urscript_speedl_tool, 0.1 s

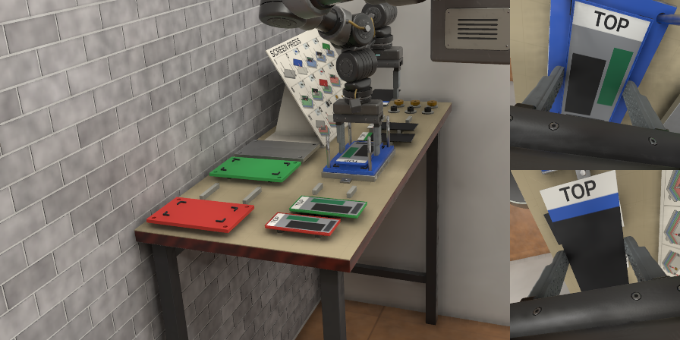R 297 437 1696, -1 100 0, -91 -1 43, 72. L 210 525 1512, 0 100 -1, -91 0 42, 76. Base. Camera 569, -3 35 94, 100 9 0

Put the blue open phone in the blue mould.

speedl(in_tool([0.000, 0.000, 0.000, 0.00, 0.00, 0.00]), a=5) # right
rq_move(93) # right
speedl(in_tool([-0.006, 0.001, 0.020, 0.00, 0.00, 0.00]), a=5) # left
rq_move(89) # left
set_base([0.000, 0.000, 0.00])
